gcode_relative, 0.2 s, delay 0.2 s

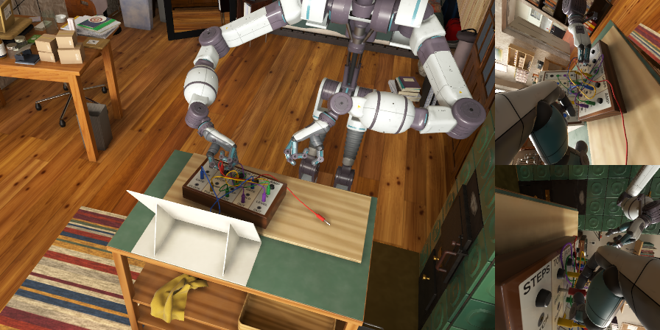R 724 -314 919, 80 30 -52, -31 95 8, 0, tips 24 42 133, 28 69 136, 9 56 78. L 655 -17 1007, 46 22 -86, -43 90 0, 35, tips 23 -20 140, 23 -96 141, 9 -54 93. Base. Camera 1870 211 2044, -71 -26 -66, -38 92 4

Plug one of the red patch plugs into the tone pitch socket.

T1 G91 G1 X-0.1 Y0.0 Z-3.2
T2 G91 G1 X0.0 Y0.0 Z0.0 A0.0 B0.0 C0.0 S35.1
